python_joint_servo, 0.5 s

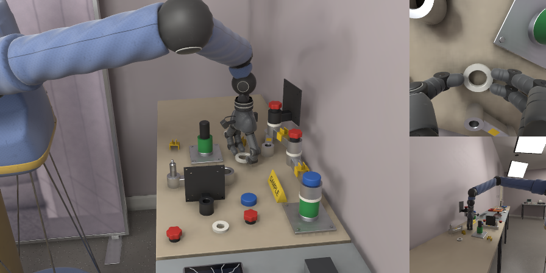R joints 108 28 -121 99 -65 12 55, 795 -137 15, 0 1 -100, -26 97 1, 46, tips 0 -35 160, 15 32 160, -15 34 160. Torso joints 648. Base. Camera 447 -1354 712, 16 88 -44, 98 -19 -3
arm.servo_j([1.878, 0.481, -2.110, 1.721, -1.136, 0.204, 0.952])
arm.gripper.move(0.046)
arm.move_thumb(0.000, -0.035, 0.160)
arm.move_index(0.015, 0.032, 0.160)
arm.move_middle(-0.015, 0.034, 0.160)
torso.move(0.648)
base.move(0.000, 0.000, 0.000)

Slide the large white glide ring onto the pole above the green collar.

arm.servo_j([1.983, 0.492, -2.061, 1.783, -1.209, 0.286, 0.994])
arm.gripper.move(0.029)
arm.move_thumb(0.000, -0.028, 0.156)
arm.move_index(0.015, 0.027, 0.158)
arm.move_middle(-0.015, 0.026, 0.158)
